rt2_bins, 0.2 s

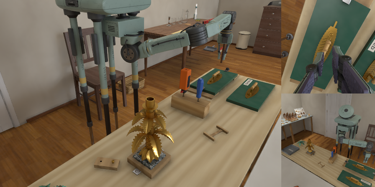R 559 490 940, 1 0 -100, 92 40 1, 16. Base. Camera 1016 -814 1367, -59 65 -48, 75 67 -1

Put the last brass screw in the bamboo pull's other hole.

0 129 100 153 127 127 101 221 128 128 128
